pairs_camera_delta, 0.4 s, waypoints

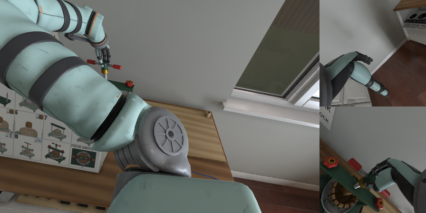R -248 -188 606, -18 74 64, 10 -64 77, 17, tips 13 25 104, 17 54 105, 4 54 105. L -391 448 -220, -16 77 62, 98 18 3, 81, tips 13 10 103, 18 -89 104, 3 -89 105. Base. Head -85 38. Camera 1345, 16 -77 -62

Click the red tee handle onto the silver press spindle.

R: position x=+1 y=-4 z=-2 rotation rx=-0.2 ry=+0.0 rz=+0.1 grip=-15 thumb thumb_x=+5 thumb_y=+36 thumb_z=-19 index index_x=-1 index_y=-25 index_z=-11 middle middle_x=+1 middle_y=-15 middle_z=-6 | L: position x=+0 y=-1 z=+0 rotation rx=+0.0 ry=-0.1 rz=+0.0 | head pan=+0.1 tilt=+0.0
